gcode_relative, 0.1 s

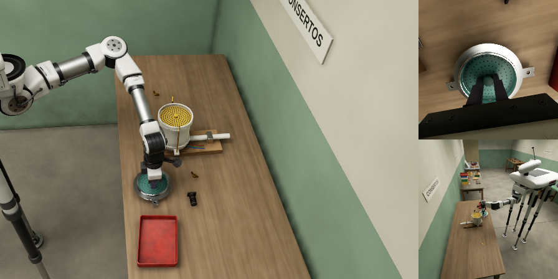R 589 -300 28, 0 1 -100, -36 -93 -1, 22. Base. Camera 182 -1041 1200, 45 52 -73, 83 -54 13

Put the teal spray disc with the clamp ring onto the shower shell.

G91 G1 X0.9 Y1.1 Z14.3 A0.0 B0.0 C0.0 S0.0
